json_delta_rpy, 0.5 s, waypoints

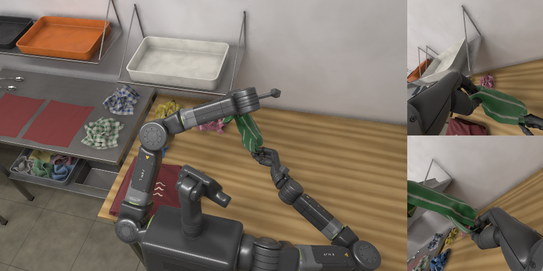R 499 -111 156, 25 96 -14, 97 -25 0, 0, tips 14 45 122, 21 57 126, 5 52 123, -13 50 122, -28 52 110. L 525 -51 363, 9 6 -99, -85 -51 -11, 3, tips 14 -42 122, 20 -59 125, 5 -60 125, -13 -54 122, -28 -57 109. Base. Camera -302 -248 1293, 58 25 -78, 27 -96 -10

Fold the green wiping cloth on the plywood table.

{"right": {"position": {"x": -2.3, "y": -19.3, "z": 11.5}, "rotation": {"roll": -5.9, "pitch": 0.8, "yaw": 1.7}, "thumb": {"thumb_x": 2.8, "thumb_y": 12.3, "thumb_z": -5.3}, "index": {"index_x": -1.0, "index_y": -12.8, "index_z": -4.7}, "middle": {"middle_x": 0.1, "middle_y": -1.0, "middle_z": -0.4}, "ring": {"ring_x": 0.0, "ring_y": 0.3, "ring_z": 0.0}, "little": {"little_x": 0.1, "little_y": 0.4, "little_z": 0.0}}, "left": {"position": {"x": -3.0, "y": 2.3, "z": -1.3}, "rotation": {"roll": 0.1, "pitch": 0.3, "yaw": -5.4}, "grip": 0.00, "thumb": {"thumb_x": 3.2, "thumb_y": -14.6, "thumb_z": -6.0}, "index": {"index_x": -0.4, "index_y": 9.7, "index_z": -3.2}, "middle": {"middle_x": 0.2, "middle_y": 5.3, "middle_z": -2.2}, "ring": {"ring_x": 0.1, "ring_y": 0.7, "ring_z": -0.2}}, "base": {"forward": 0.0, "left": -0.1, "turn_left": 0.0}}
